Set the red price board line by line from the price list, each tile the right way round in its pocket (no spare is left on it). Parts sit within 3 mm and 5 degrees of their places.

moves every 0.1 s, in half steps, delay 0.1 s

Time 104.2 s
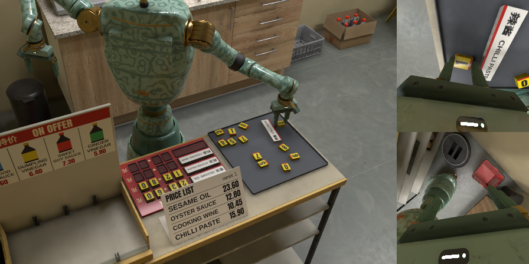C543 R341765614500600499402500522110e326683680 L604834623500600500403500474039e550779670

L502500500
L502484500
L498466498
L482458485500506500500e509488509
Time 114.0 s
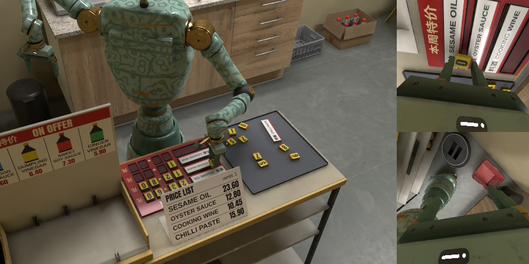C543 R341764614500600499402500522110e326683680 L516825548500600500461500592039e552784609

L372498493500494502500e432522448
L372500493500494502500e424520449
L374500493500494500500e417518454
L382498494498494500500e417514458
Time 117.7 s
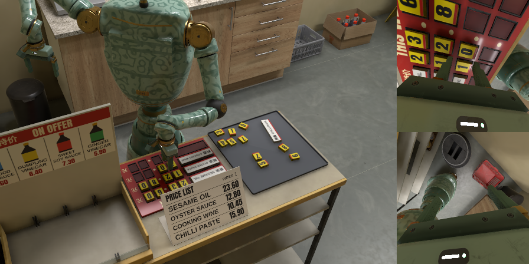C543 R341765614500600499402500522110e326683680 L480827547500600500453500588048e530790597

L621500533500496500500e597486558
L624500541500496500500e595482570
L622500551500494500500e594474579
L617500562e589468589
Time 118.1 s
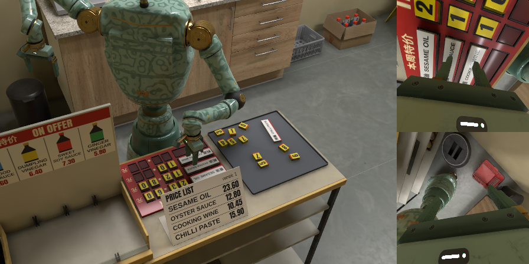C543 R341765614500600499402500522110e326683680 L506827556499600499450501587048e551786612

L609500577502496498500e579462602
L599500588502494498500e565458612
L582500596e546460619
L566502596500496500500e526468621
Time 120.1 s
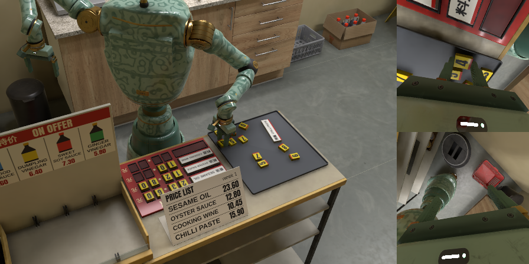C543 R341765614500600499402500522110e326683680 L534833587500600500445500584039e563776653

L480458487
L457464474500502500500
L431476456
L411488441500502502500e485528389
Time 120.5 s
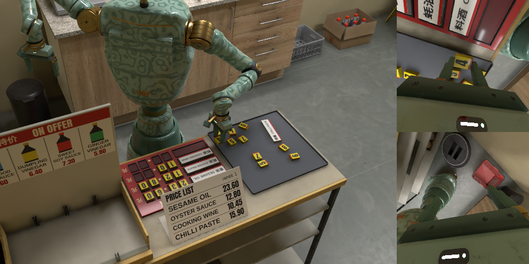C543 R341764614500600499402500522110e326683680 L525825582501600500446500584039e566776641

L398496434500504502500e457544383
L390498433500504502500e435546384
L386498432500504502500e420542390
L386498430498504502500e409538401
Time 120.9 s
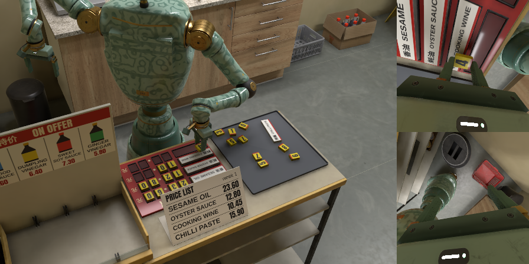C543 R341764614500600499402500522110e326683680 L503825567500600501448500586039e554785616

L386500430498504502500e401530410
L386498430500504502500e406512408
L386498430500504502500e405498412
L388498432498506502500e397496427
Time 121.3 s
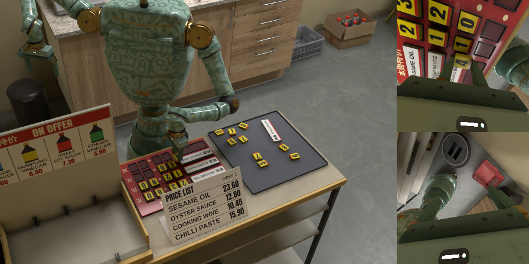C543 R341764614500600499402500522110e326683680 L479825552501600501451500587039e533788596

L392498437e392496445
L401498442500504502500e397494458
L425502457
L451506471498502502500
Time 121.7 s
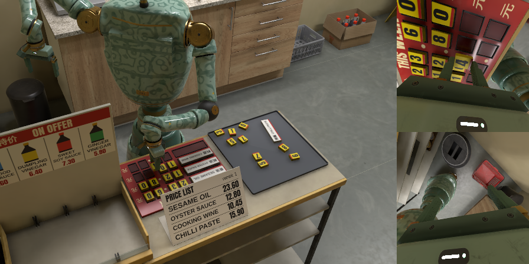C543 R341765614500600499402500522110e326683680 L459825540501600501453500588039e512786585

L476510487
L490512497
L498514502
L498510502
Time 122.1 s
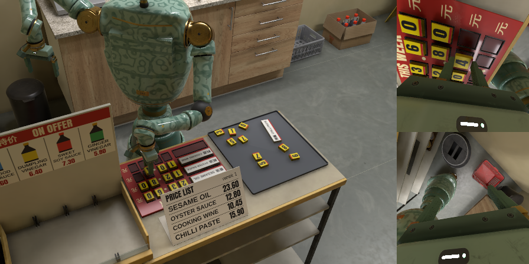C543 R341764614500600499402500522110e326683680 L456828538500600500454500589039e509786585

hold
L500502502
hold
hold
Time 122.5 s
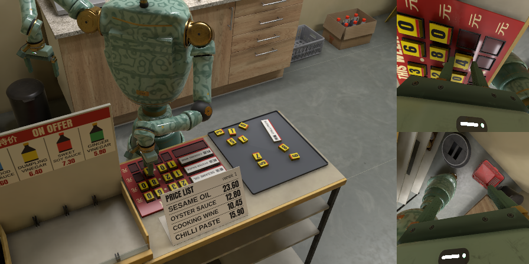C543 R341764614500600499402500522110e326683680 L455828538500600499454500589039e509786586

L500502500
L500506500
L500510500500502500500
L502512500
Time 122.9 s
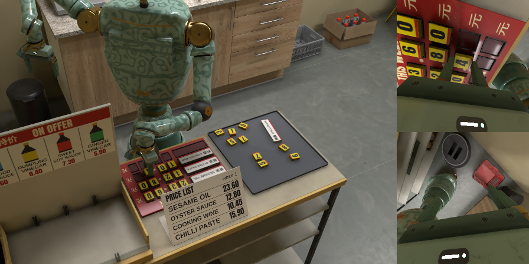C543 R341764614500600499402500522110e326683680 L455830538500600500454500589039e509786586

L500512502
L500508502500500500510
L502506500500500500505
hold
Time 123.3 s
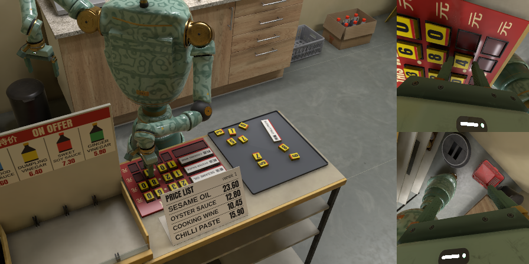C543 R341765614500600499402500522110e326683680 L455832538500600500454500589044e509787586

hold
L500496502
L500482500
L504468501
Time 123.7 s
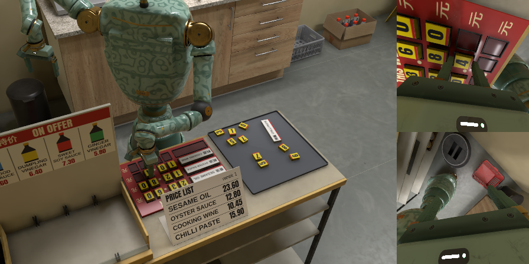C543 R341764614500600499402500522110e326683680 L456830538500600499454501589044e509787586

L523466511500498500500
L547472523500498500504
L579486531502498500500
L607496533502496500500e596506537
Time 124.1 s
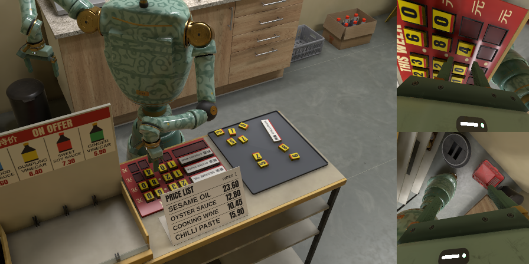C543 R341765614500600499402500522110e326683680 L468825543500600500453500588048e519787588

L623500531500496500500e605500547
L632500526500496500500e608490551
L634500524502496500500e603482556
L634500524502496498500e597476560
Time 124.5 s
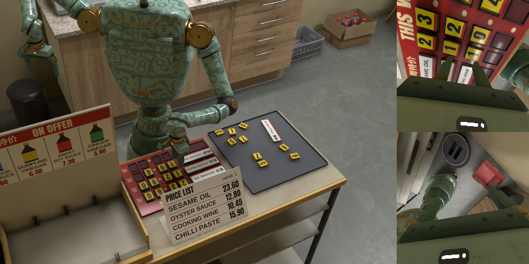C543 R341764614500600499402500522110e326683680 L496825549499600499450500587048e542786599

L633500528500496498500e592472567
L630500536500494498500e587466574
L624500549e581460584
L617500562502496500500e572456595
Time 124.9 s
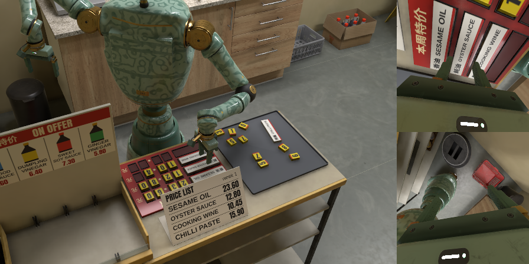C543 R341764614500600499402500522110e326683680 L523825558499600499447500585048e561778616

L602500581500496500500e560458609
L588500597500496498500e540466623
L568504606502496498500e515478629
L550510606502496498500e491488626
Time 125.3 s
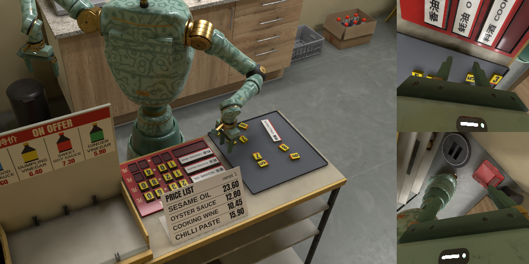C543 R341764614500600499402500522110e326683680 L539825575499600499445500584048e570771642

L533514587500496498500e480496604
L518514563e478498574
L507510535e485500538
L502504512
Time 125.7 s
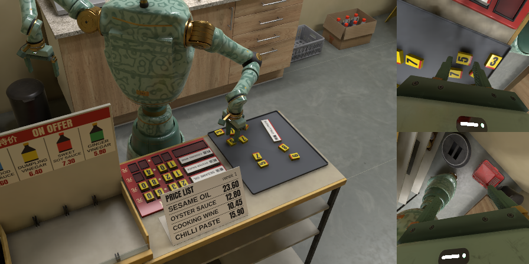C543 R341764614500600499402500522110e326683680 L544827589500600499444501583048e566771659

hold
hold
hold
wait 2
L498500500
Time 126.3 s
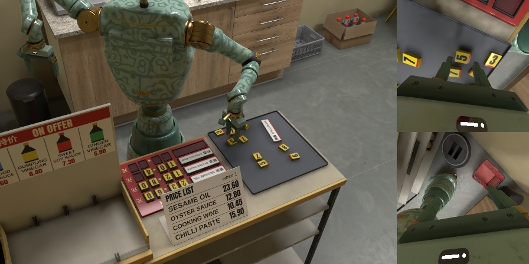C543 R341764614500600499402500522110e326683680 L544827589500600499444501583048e566771659

hold
hold
hold
L502516500
L502532500
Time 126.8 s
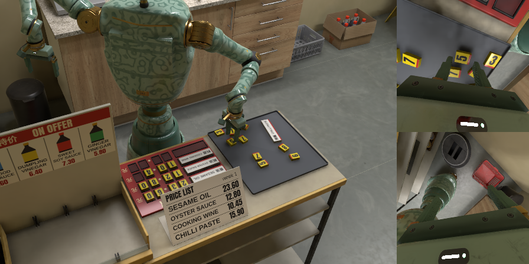C543 R341764614500600499402500522110e326683680 L544828589500600499444501583048e565771659

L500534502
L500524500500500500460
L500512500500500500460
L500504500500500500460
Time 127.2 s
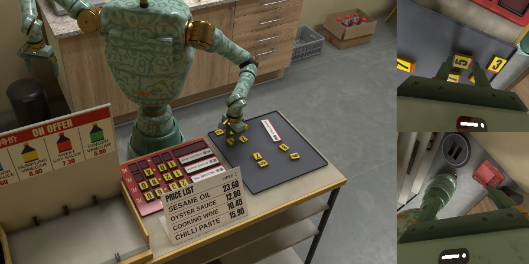C543 R341764614500600499402500522110e326683680 L544834589500600500444500583039e563774659

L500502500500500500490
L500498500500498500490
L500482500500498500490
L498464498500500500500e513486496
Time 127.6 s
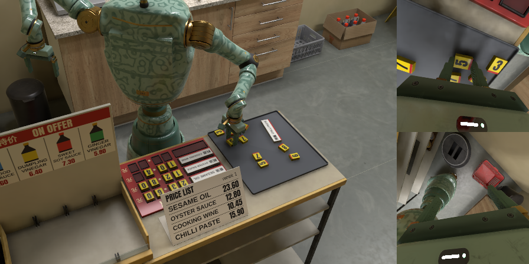C543 R341765614500600499402500522110e326683680 L544833589500600500443500582039e564773659

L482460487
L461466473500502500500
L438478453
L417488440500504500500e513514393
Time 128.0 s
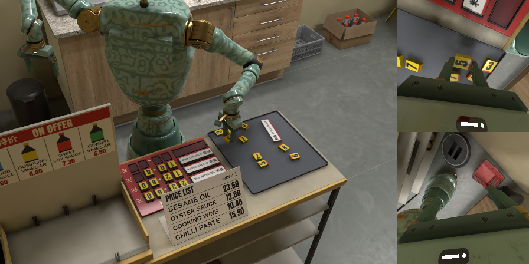C543 R341764614500600499402500522110e326683680 L536826584500600500444501583040e568771649

L406494433e494526380
L400496432500504502500e472536381
L396498431e451544388
L394498433500504502500e431546396
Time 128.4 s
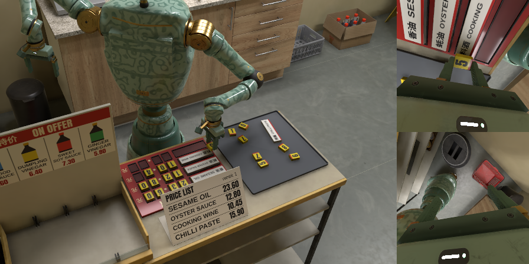C543 R341764614500600499402500522110e326683680 L513825567501600500446500584039e563778623

L392498435500504502500e420544404
L390500436500504502500e411538411
L389500438498504502500e406530419
L389498438498504502500e401522426
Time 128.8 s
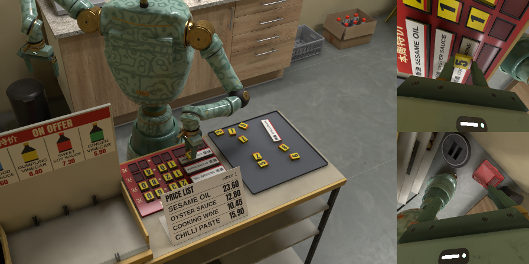C543 R341764614500600499402500522110e326683680 L493825556501600500449500586039e545786603

L389498442500504502500e394514433
L387498444500504502500e391508441
L384498446498504502500e388500448
L386500448498504502500e387492454
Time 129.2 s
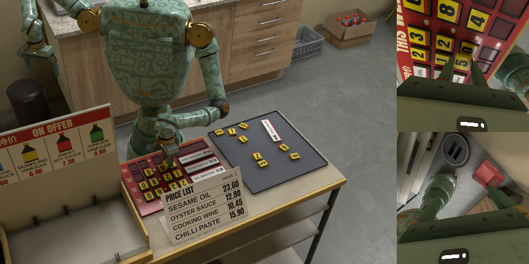C543 R341764614500600499402500522110e326683680 L469825543500600500451500587039e521788589

L391500453498504502500e394484461
L401500458498504502500e406478467
L423500469e428478478
L448504481500502502500
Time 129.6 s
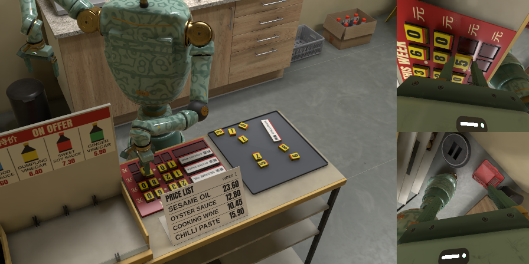C543 R341765614500600499402500522110e326683680 L449825534501600500453500588039e502783582

L475510493500502502500
L492514499
L498512502
L500510502
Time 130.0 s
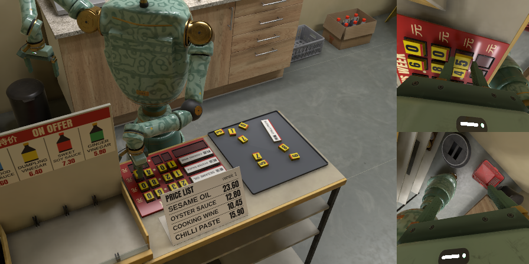C543 R341764614500600499402500522110e326683680 L445828533500600500454500589039e499782581

hold
hold
hold
L500504500
L498510500500502500500
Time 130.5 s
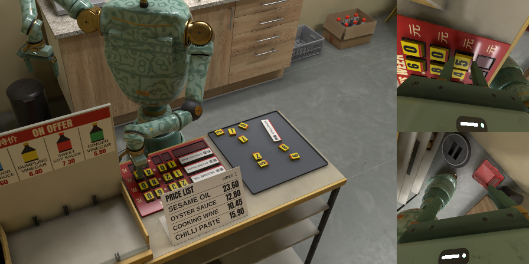C543 R341764614500600499402500522110e326683680 L445828533500600500454500589039e499782582

L498514502
L500512502
L502510502
L502508500500500500510
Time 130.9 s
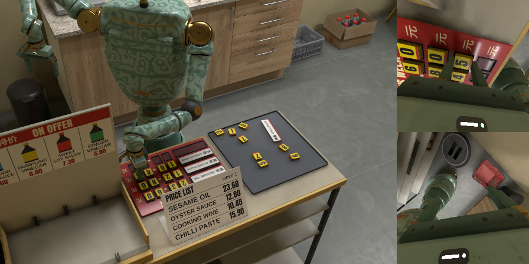C543 R341764614500600499402500522110e326683680 L445831533500600500455500589039e499783582

L500506500500500500505
hold
hold
L500496500
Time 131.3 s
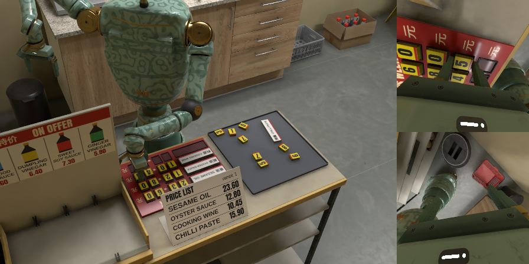C543 R341765614500600499402500522110e326683680 L445832533500600500455500589044e499783582

L500482500
L504468503
L525466509500508500500
L548472519500516500504
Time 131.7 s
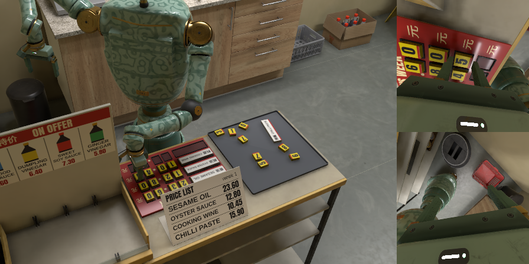C543 R341765614500600499402500522110e326683680 L446828533500600499455500589044e501783582

L577484531500524500500
L602494540502532500500
L615500548502536500500
L620500551502540498500e615510548
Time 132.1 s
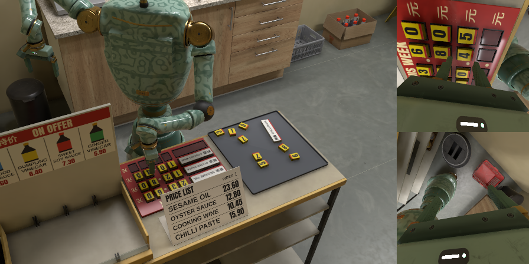C543 R341765614500600499402500522110e326683680 L467825542499600499477501597048e521787588

L622500553502540498500e612502556
L622500553502540498500e610492564
L622500555500540498500e607482571
L621502557500540500500e602474579
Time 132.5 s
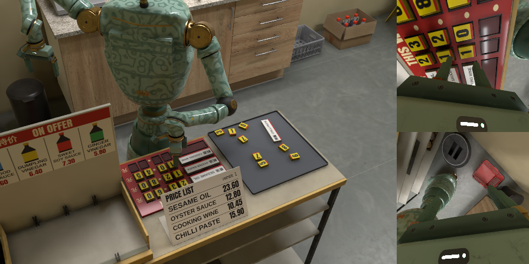C543 R341764614500600499402500522110e326683680 L493825553500600499507501600048e544786602

L619502557502540500500e598466584
L619500557502540498500e589458589
L619500559502540498500e580452596
L619500559500540498500e567450602
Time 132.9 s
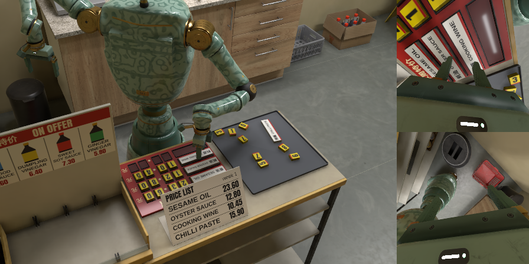C543 R341764614500600499402500522110e326683680 L515825564499600500532501595048e564777622

L619500561500540498500e550452606
L619500561500540498500e527464611
L617500560502540498500e507476610
L619500563502540498500e492484604
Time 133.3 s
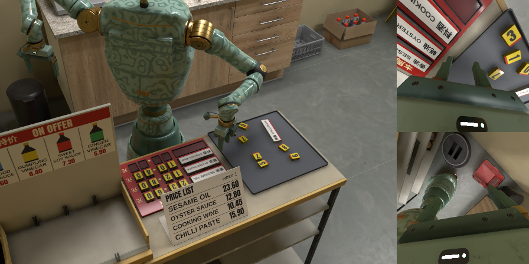C543 R341764614500600499402500522110e326683680 L540825576499600500558501581048e570770645

L618500565500540498500
L618500567500540498500
L616500566500540498500e476490569
L616502566500540498500e474496557
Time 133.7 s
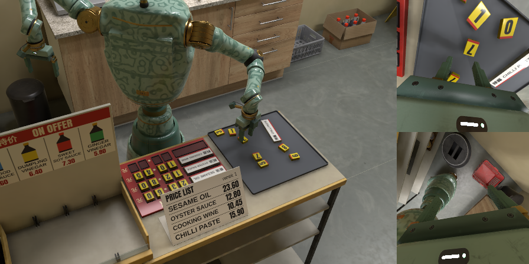C543 R341764614500600499402500522110e326683680 L565824590499600500580501560048e566767664

L610506565500538498500e476500543
L601512562502534498500e480504528
L580514549502526498500
L556512536500518500500
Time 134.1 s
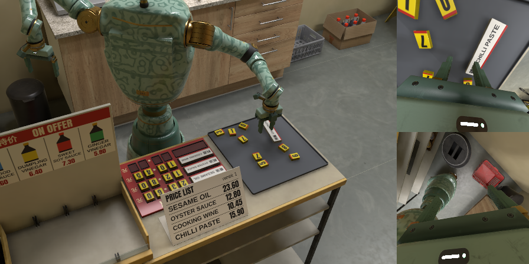C543 R341764614500600499402500522110e326683680 L587826603499600500593500537048e562767670

L530508520500510500500
hold
hold
hold
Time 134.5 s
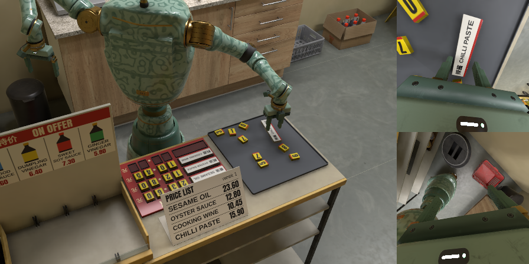C543 R341764614500600499402500522110e326683680 L593827606499600500595501531048e561768671

L500518500
L500534500
L500532500
L500524500500500498460
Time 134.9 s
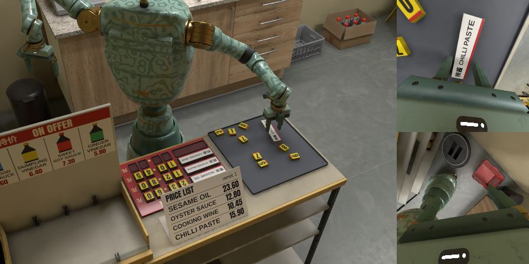C543 R341764614500600499402500522110e326683680 L593832606499600500595501531048e560770670

L500512500500500498460
L500504500500500500460
L500502500500500500490
L500500500500500500490
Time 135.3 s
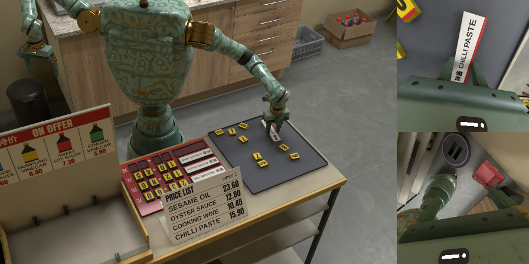C543 R341764614500600499402500522110e326683680 L593834606500600500595500531039e560771669

L500484500500500500490
L496464497500498500500
L480458487500490500500
L461464476500476500500e510488499
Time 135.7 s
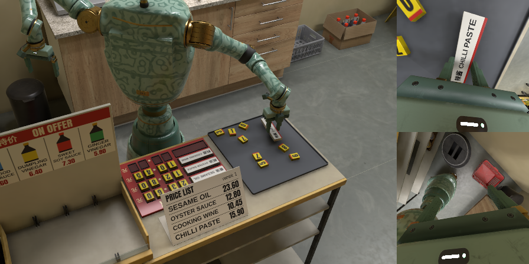C543 R341764614500600499402500522110e326683680 L591828605500600500594500534039e561768671

L437476461500462500500
L416486450500450502500
L402494448500444502500
L394498447500440500500e515508464
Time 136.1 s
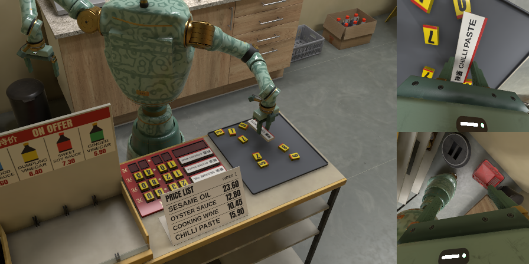C543 R341764614500600499402500522110e326683680 L574825595500600500577500564039e565766667

L390500451500440500500
L387500454498438502500
L386500460498438502500e516510442
L386498464500438502500e511516431
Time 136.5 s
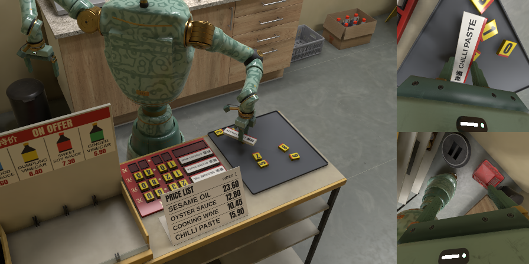C543 R341764614500600499402500522110e326683680 L550825586501600500540500591039e568769656

L383498468500438502500e509518422
L383500472500438502500e499522415
L382500478500440502500e488532414
L383498482498440502500e471540415
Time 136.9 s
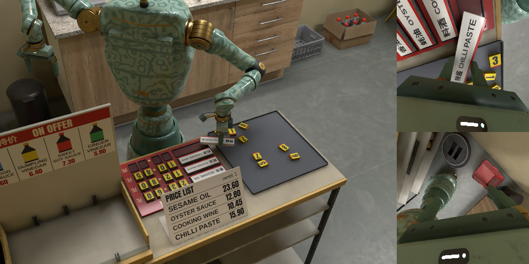C543 R341764614500600499402500522110e326683680 L525825580500600500496500600039e568774638

L387498487498442502500e458546424
L396498492500448502500e449546432
L420502495500460502500e454538453
L448506497500472502500e465528473
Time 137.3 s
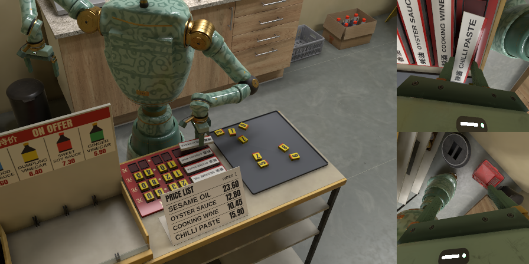C543 R341764614500600499402500522110e326683680 L504825578500600500459501591039e559783624

L474510498e479518493
L492512501
L500512500500500500500
L500510500
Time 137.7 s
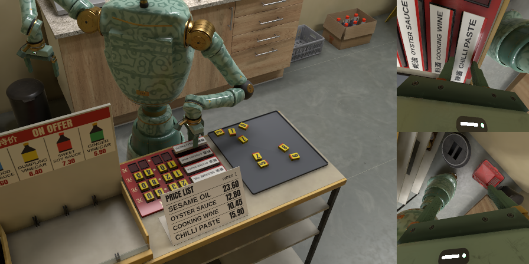C543 R341764614500600499402500522110e326683680 L500828578500600500454500589039e555786623

hold
hold
hold
L502506502
L504512503
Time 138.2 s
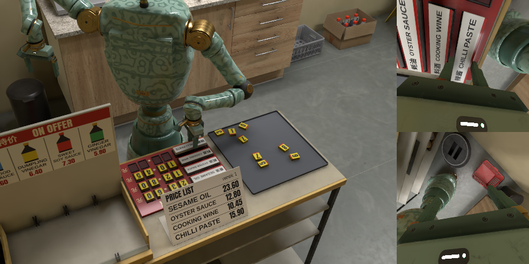C543 R341764614500600499402500522110e326683680 L500829578500600500454500589039e555786624

L502514502500498500500
L500512500
L500510500
L500508500500500500510
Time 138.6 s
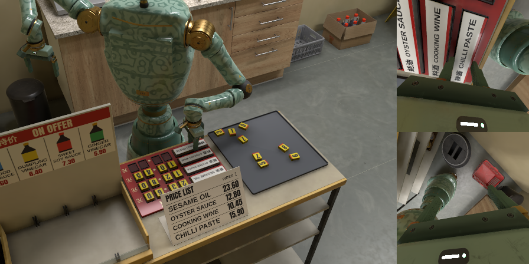C543 R341764614500600499402500522110e326683680 L501832578500600500453500589039e554787626

L498504500500500500505
L500500500
L500484500
L506468503e512490489
